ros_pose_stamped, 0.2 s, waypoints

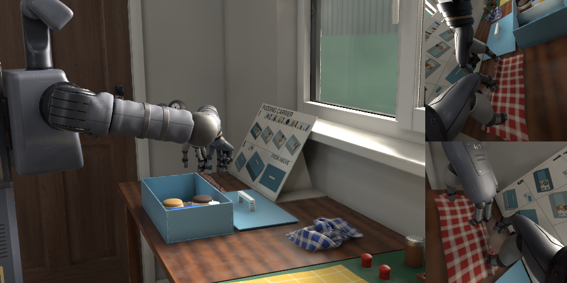R 620 21 64, -12 -1 -99, 88 46 -11, 60, tips 15 9 124, 24 84 125, 6 84 125, -10 40 66, -21 39 60. L 595 132 61, -4 5 -100, -29 95 6, 60, tips 15 -9 124, 23 -84 125, 6 -84 125, -10 -40 66, -21 -39 59. Base. Camera -296 -1490 508, 51 84 -19, 85 -52 -3
right_pose: {position: {x: 0.6203, y: 0.0212, z: 0.0641}, orientation: {x: -0.517, y: -0.854, z: 0.034, w: 0.051}}
right_gripper: {position: 0.0599}
right_thumb: {thumb_x: 0.0150, thumb_y: 0.0093, thumb_z: 0.1244}
right_index: {index_x: 0.0238, index_y: 0.0841, index_z: 0.1255}
right_middle: {middle_x: 0.0062, middle_y: 0.0844, middle_z: 0.1254}
right_ring: {ring_x: -0.0097, ring_y: 0.0405, ring_z: 0.0663}
right_little: {little_x: -0.0214, little_y: 0.0391, little_z: 0.0599}
left_pose: {position: {x: 0.5951, y: 0.1320, z: 0.0608}, orientation: {x: 0.148, y: -0.989, z: -0.027, w: 0.017}}
left_gripper: {position: 0.0598}
left_thumb: {thumb_x: 0.0146, thumb_y: -0.0093, thumb_z: 0.1243}
left_index: {index_x: 0.0234, index_y: -0.0840, index_z: 0.1253}
left_middle: {middle_x: 0.0063, middle_y: -0.0844, middle_z: 0.1251}
left_ring: {ring_x: -0.0097, ring_y: -0.0400, ring_z: 0.0662}
left_little: {little_x: -0.0213, little_y: -0.0391, little_z: 0.0595}
base: {forward: 0.0000, left: 0.0000, turn_left: 0.000}

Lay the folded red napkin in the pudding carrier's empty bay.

right_pose: {position: {x: 0.6224, y: 0.0332, z: 0.0619}, orientation: {x: -0.448, y: -0.892, z: 0.026, w: 0.044}}
right_gripper: {position: 0.0595}
right_thumb: {thumb_x: 0.0151, thumb_y: 0.0094, thumb_z: 0.1244}
right_index: {index_x: 0.0232, index_y: 0.0840, index_z: 0.1254}
right_middle: {middle_x: 0.0061, middle_y: 0.0846, middle_z: 0.1254}
right_ring: {ring_x: -0.0097, ring_y: 0.0405, ring_z: 0.0664}
right_little: {little_x: -0.0212, little_y: 0.0392, little_z: 0.0600}
left_pose: {position: {x: 0.5829, y: 0.1236, z: 0.0586}, orientation: {x: 0.070, y: -0.997, z: -0.017, w: 0.008}}
left_gripper: {position: 0.0601}
left_thumb: {thumb_x: 0.0146, thumb_y: -0.0092, thumb_z: 0.1243}
left_index: {index_x: 0.0233, index_y: -0.0842, index_z: 0.1253}
left_middle: {middle_x: 0.0063, middle_y: -0.0846, middle_z: 0.1251}
left_little: {little_x: -0.0214, little_y: -0.0391, little_z: 0.0600}
